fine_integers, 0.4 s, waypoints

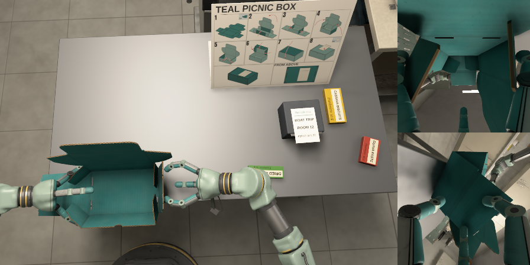R 504 -177 112, 7 94 -34, -4 35 94, 79, tips 0 -48 147, 41 24 147, -41 24 147. L 493 78 78, 3 -92 -38, 86 22 -46, 142, tips 0 100 135, 89 -52 133, -78 -45 142. Base. Camera 419 -253 1016, 25 -1 -97, -5 -100 0
50440,-17731,11177,27,25111,17534,7943,0,-4776,14668,4129,2404,14659,-4120,2384,14661,49251,7816,7793,10741,19392,-12744,14210,0,10044,13493,8885,-5249,13305,-7769,-4509,14234,0,0,0

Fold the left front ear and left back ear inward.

50456,-15708,11818,75,25093,17552,8036,0,-4761,14669,4198,2401,14663,-4118,2414,14663,49238,7770,7795,10736,19375,-12767,14210,0,9843,13493,8866,-5200,13356,-7771,-4523,14225,-1,0,-2
